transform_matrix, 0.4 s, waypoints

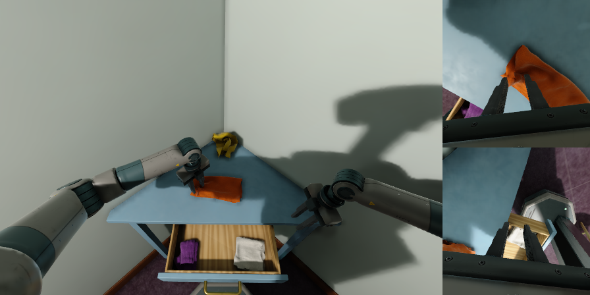R 393 -287 882, -4 26 -97, -99 -16 0, 34. L 560 106 843, 2 -1 -100, 69 -72 2, 39. Base. Head 0 49. Camera 133 -2 1597, 66 0 -75, 0 -100 0
right matrix: 0.151 -0.988 -0.036 0.393 -0.954 -0.156 0.257 -0.287 -0.260 -0.004 -0.966 0.882; gripper: 0.034
left matrix: 0.724 0.690 0.017 0.560 0.690 -0.724 -0.012 0.106 0.004 0.020 -1.000 0.843; gripper: 0.039
base: 0.000 0.000 0.000
head: 0.000 0.848

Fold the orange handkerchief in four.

left matrix: 0.918 0.397 0.017 0.550 0.397 -0.917 -0.029 0.103 0.004 0.033 -0.999 0.842; gripper: 0.031
